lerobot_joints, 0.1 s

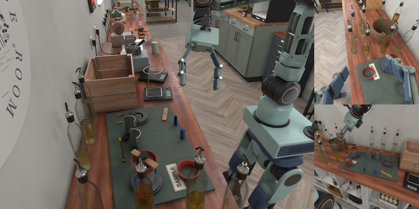R joints -8 -7 -18 107 43 78 68, 416 113 359, 19 67 -72, 97 -4 23, 101. Torso joints 444. Base. Camera 629 699 691, -10 -83 -56, -99 15 -3
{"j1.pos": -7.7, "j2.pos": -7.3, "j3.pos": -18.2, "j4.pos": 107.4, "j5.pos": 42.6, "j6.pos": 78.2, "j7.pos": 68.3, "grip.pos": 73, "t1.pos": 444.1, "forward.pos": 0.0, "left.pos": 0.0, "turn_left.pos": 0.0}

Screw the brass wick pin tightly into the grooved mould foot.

{"j1.pos": -8.4, "j2.pos": 5.7, "j3.pos": -18.4, "j4.pos": 95.1, "j5.pos": 39.3, "j6.pos": 85.9, "j7.pos": 59.0, "grip.pos": 44, "t1.pos": 444.0, "forward.pos": -0.2, "left.pos": 0.2, "turn_left.pos": 0.0}
